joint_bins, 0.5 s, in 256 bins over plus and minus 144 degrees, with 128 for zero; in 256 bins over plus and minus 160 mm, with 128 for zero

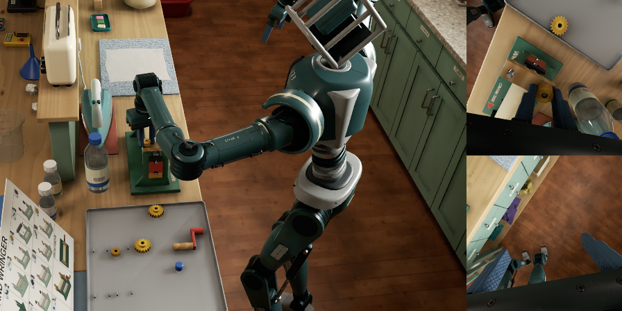R joints 135 74 -106 129 -75 94 -126, 356 -289 1193, 26 1 -96, 0 -100 -1, 110. L joints 85 64 -78 102 -91 97 7, 449 334 1063, 0 0 -100, 52 86 0, 24. Torso joints 469. Base. Camera -415 1521 2286, 33 -68 -65, -86 -50 9

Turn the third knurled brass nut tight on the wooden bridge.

128 128 128 128 128 128 128 255 127 128 129 128 128 128 91 33 128 128 128 128
